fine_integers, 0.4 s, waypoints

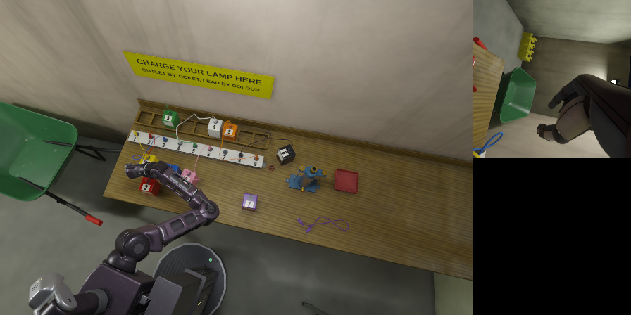R 334 -437 250, 69 -40 -61, 56 82 11, 16, tips 12 19 104, 13 60 105, 6 36 62, -9 34 56, -18 33 50. Base. Camera -281 -251 1387, 16 -34 -93, -92 -38 -1
33419,-43734,24966,7165,21127,-2134,1630,1238,1918,10423,1270,5970,10548,568,3645,6196,-871,3365,5550,-1832,3260,5034,0,0,0

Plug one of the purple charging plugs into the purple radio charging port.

33332,-39736,23797,1539,21791,-3057,1669,1226,1939,10421,1267,5971,10535,564,3638,6197,-876,3359,5542,-1810,3302,5007,-5,-4,0
